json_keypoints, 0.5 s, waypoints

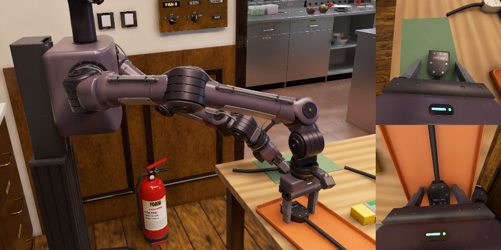R 610 -409 18, 0 0 -100, -94 -34 0, 73. L 663 -164 20, 69 0 -72, 0 -100 0, 85. Camera 250 -1177 625, 9 92 -39, 99 -11 -4
{"right": {"points": [610.5, -409.3, 137.8, 654.2, -393.2, 17.8, 566.6, -424.9, 17.8]}, "left": {"points": [580.2, -163.8, 107.0, 663.5, -216.2, 20.5, 663.2, -111.1, 20.4]}}

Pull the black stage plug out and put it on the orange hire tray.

{"right": {"points": [610.5, -409.2, 209.2, 654.4, -393.1, 89.2, 566.7, -424.8, 89.1]}, "left": {"points": [546.8, -163.7, 167.2, 630.0, -216.3, 80.6, 629.7, -111.1, 80.4]}}
